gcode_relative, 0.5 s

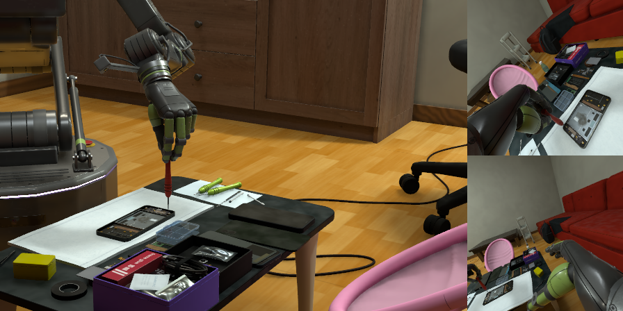R 579 -169 519, 6 86 -50, 97 6 22, 96, tips 15 -12 123, 21 106 124, 4 106 125, -13 107 122, -28 104 102. L 552 298 399, 12 0 -99, -93 -35 -11, 0, tips 13 -41 124, 24 -56 126, 6 -54 125, -11 -43 56, -22 -42 51. Camera 1878 70 796, -93 25 -28, 25 97 2

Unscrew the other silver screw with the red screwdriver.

T1 G91 G1 X-0.1 Y0.4 Z0.3
T2 G91 G1 X0.9 Y4.1 Z-0.1 A-0.6 B0.1 C-45.4 S0.0
